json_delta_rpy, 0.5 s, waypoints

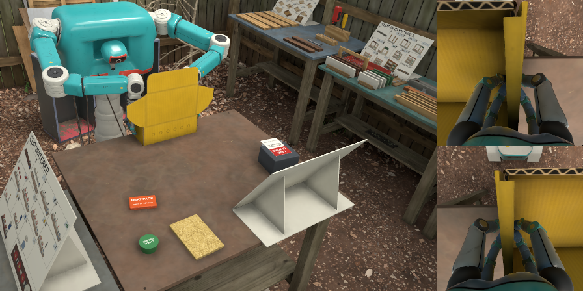R 466 -40 794, 0 1 -100, 70 71 1, 18, tips 0 -18 124, 13 0 124, 0 13 124, -18 0 123. L 468 205 790, 0 0 -100, -71 70 0, 17, tips 0 18 124, 12 0 124, 0 -12 124, -23 0 123. Base. Camera 1822 -606 1706, -67 50 -55, 54 84 9

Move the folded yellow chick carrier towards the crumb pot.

{"right": {"position": {"x": -0.1, "y": -0.1, "z": -0.5}, "grip": 0.00, "thumb": {"thumb_x": 0.0, "thumb_y": 14.9, "thumb_z": -7.4}, "index": {"index_x": -19.8, "index_y": 0.0, "index_z": -12.1}, "middle": {"middle_x": 0.0, "middle_y": -20.6, "middle_z": -12.4}, "ring": {"ring_x": 21.1, "ring_y": 0.0, "ring_z": -11.1}}, "left": {"position": {"x": 0.7, "y": 0.1, "z": 0.0}, "grip": 0.00, "thumb": {"thumb_x": 0.0, "thumb_y": -14.6, "thumb_z": -7.4}, "index": {"index_x": -17.6, "index_y": 0.5, "index_z": -11.2}, "middle": {"middle_x": 0.0, "middle_y": 17.7, "middle_z": -11.2}, "ring": {"ring_x": 16.9, "ring_y": 0.0, "ring_z": -7.9}}, "base": {"forward": 0.1, "left": 0.0, "turn_left": 0.0}}
